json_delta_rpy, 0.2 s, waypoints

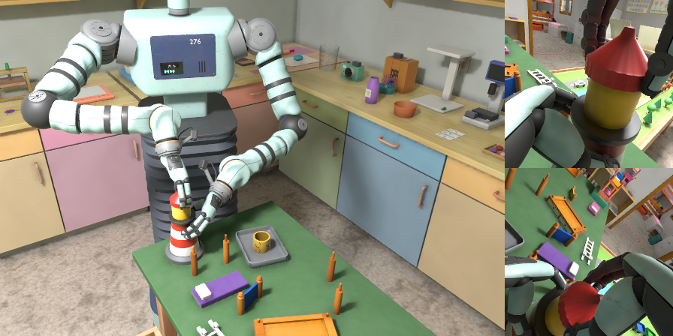R 451 -58 917, 0 0 -100, 99 15 0, 49, tips 8 7 104, 19 67 105, 4 69 105. L 451 -57 832, -1 -82 -57, -100 1 0, 55, tips 13 -4 104, 18 -70 105, 4 -72 105. Base. Camera 1353 -95 1512, -85 20 -49, 23 97 1

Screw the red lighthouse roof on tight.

{"right": {"position": {"x": 2.8, "y": 0.1, "z": 0.0}, "rotation": {"roll": -0.5, "pitch": -0.1, "yaw": -0.3}, "grip": 0.46, "thumb": {"thumb_x": 0.4, "thumb_y": 0.6, "thumb_z": 0.0}, "index": {"index_x": -0.5, "index_y": 0.3, "index_z": 0.1}, "middle": {"middle_x": 0.0, "middle_y": 0.1, "middle_z": 0.2}}, "left": {"position": {"x": 0.9, "y": 1.0, "z": -1.6}, "rotation": {"roll": 0.6, "pitch": -0.2, "yaw": 0.5}, "grip": 0.53, "thumb": {"thumb_x": 0.0, "thumb_y": -1.2, "thumb_z": -0.1}, "index": {"index_x": 0.0, "index_y": 0.1, "index_z": 0.0}, "middle": {"middle_x": 0.0, "middle_y": 0.1, "middle_z": 0.1}}, "base": {"forward": 0.0, "left": -0.1, "turn_left": 0.0}}
